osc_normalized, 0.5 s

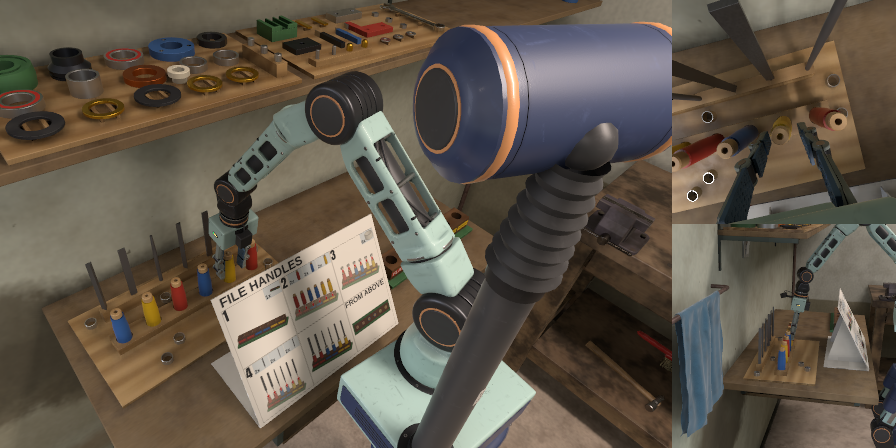R 553 146 87, 16 2 -99, 13 -99 0, 48. Base. Camera -199 480 942, 57 -50 -65, -60 -80 9

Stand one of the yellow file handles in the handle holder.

[0.059, 0.006, -0.044, -0.005, 0.004, 0.000, 0.88, 0.000, 0.000, 0.000]
